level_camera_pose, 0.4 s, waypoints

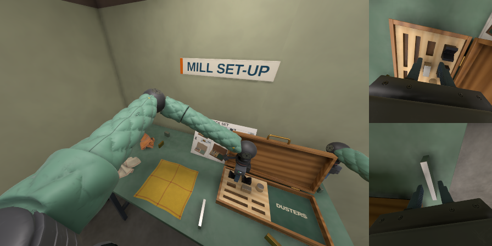R 810 699 456, -18 96 -19, 96 14 -22, 38. L 293 633 428, 1 100 0, 45 -1 89, 41. Base. Head 22 32. Camera 1610, 0 54 84, 100 1 0
R702675364482596481596514478038 L573658357501600500545499589041 B500500500 E500500

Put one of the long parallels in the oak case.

R702679363 L550657369500600500551500586044
